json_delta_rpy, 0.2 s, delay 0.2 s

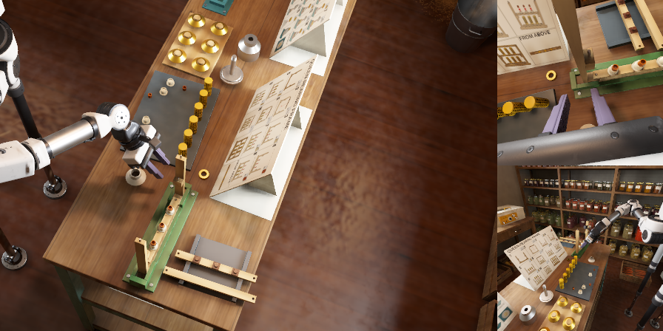R 696 -18 929, 57 1 -82, 2 -100 1, 35. Base. Camera 1015 -739 2404, -6 49 -87, 94 32 12

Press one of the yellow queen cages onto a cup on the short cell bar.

{"arm": {"position": {"x": 1.2, "y": 36.1, "z": 4.5}, "rotation": {"roll": 0.0, "pitch": 0.0, "yaw": 0.8}}}
